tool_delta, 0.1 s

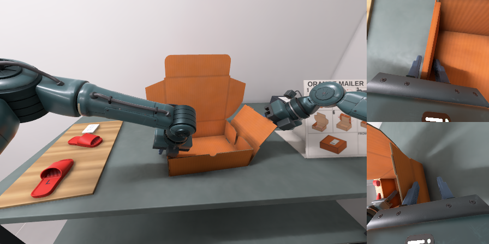R 273 272 434, -51 75 42, 85 51 12, 46. L -60 332 373, -28 85 45, 96 24 15, 32. Base. Head 1 30. Camera 358, 0 49 87, 100 0 0

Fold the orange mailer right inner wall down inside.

R490475521502501500508 L497500513502502500500 B500500500
